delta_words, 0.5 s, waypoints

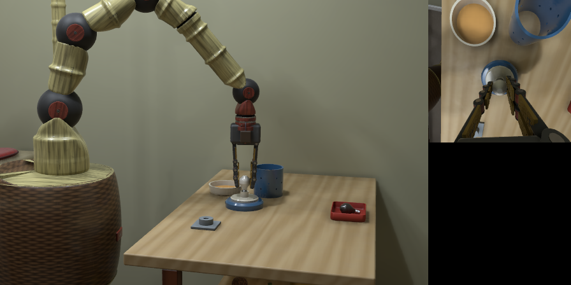R 96 442 1846, 0 100 0, 100 0 -3, 32. Camera 1404, 0 17 99, 100 0 0

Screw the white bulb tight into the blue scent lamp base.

R right 1 down 1 cw 62 open 15
